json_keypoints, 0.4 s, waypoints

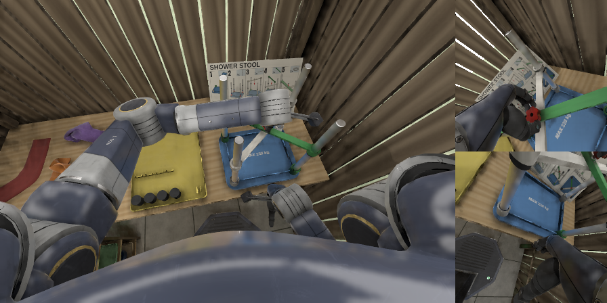R 167 -170 926, -40 2 -92, 88 -26 -39, 96, tips 15 -12 123, 21 106 124, 4 106 125, -13 107 122, -28 104 102. L 422 -185 1069, 0 1 -100, -93 37 1, 27, tips 16 -26 124, 23 -68 125, 6 -68 125, -9 -40 63, -21 -39 56. Base. Head -6 64. Camera 93 -9 1566, 44 -5 -90, -11 -99 0
{"right": {"points": [214.4, -172.0, 1036.6, 115.4, -154.9, 949.0, 218.0, -184.8, 904.0], "thumb": [14.9, -12.0, 123.1], "index": [21.1, 105.6, 124.2], "middle": [3.9, 106.3, 125.3], "ring": [-12.5, 106.7, 121.6], "little": [-28.1, 104.4, 102.2]}, "left": {"points": [422.4, -186.2, 1189.1, 400.1, -176.7, 1069.2, 443.9, -194.1, 1068.9], "thumb": [16.4, -25.9, 124.0], "index": [23.5, -68.3, 125.0], "middle": [6.1, -67.7, 125.0], "ring": [-9.4, -39.8, 62.6], "little": [-20.8, -39.0, 56.1]}, "base": [0.0, 0.0, 0.000], "head": [-0.108, 1.116]}

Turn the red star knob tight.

{"right": {"points": [214.7, -171.8, 1036.4, 115.7, -154.9, 948.8, 218.3, -184.9, 903.8]}, "left": {"points": [421.5, -185.4, 1189.6, 415.2, -169.9, 1069.6, 427.8, -199.6, 1069.5], "thumb": [14.6, -39.1, 121.0], "index": [22.5, -60.7, 123.3], "middle": [5.9, -60.7, 122.7], "ring": [-10.4, -39.8, 58.6], "little": [-20.5, -39.3, 53.3]}, "base": [-0.3, -0.1, 0.000], "head": [-0.106, 1.114]}
